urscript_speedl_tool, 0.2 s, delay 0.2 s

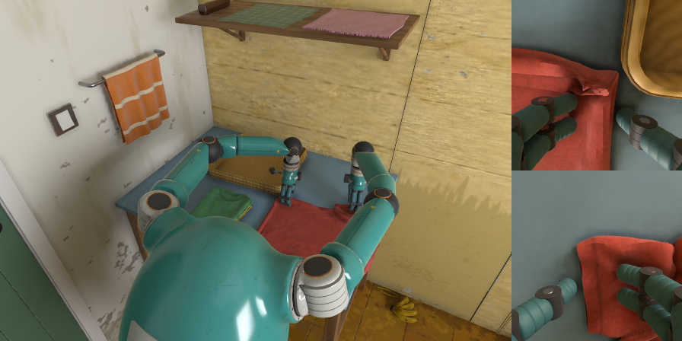R 334 915 988, -5 100 -4, -6 -4 -100, 35, tips 0 -26 146, 12 25 147, -12 25 147. L 95 919 1030, -4 100 -7, 40 8 91, 34, tips 0 26 146, 12 -25 147, -12 -25 147. Base. Camera 1718, -2 60 80, 100 4 0

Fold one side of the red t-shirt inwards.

speedl(in_tool([0.001, 0.001, 0.010, 0.00, 0.00, 0.00]), a=5) # right
rq_move(185) # right
set_thumb([0.000, 0.000, 0.000]) # right
set_index([0.000, 0.000, 0.000]) # right
set_middle([0.000, 0.000, 0.000]) # right
speedl(in_tool([0.000, -0.001, 0.002, 0.00, 0.00, 0.00]), a=5) # left
rq_move(184) # left
set_thumb([0.000, 0.005, -0.001]) # left
set_index([0.000, 0.000, 0.000]) # left
set_middle([0.000, 0.000, 0.000]) # left
set_base([0.000, 0.000, 0.00])
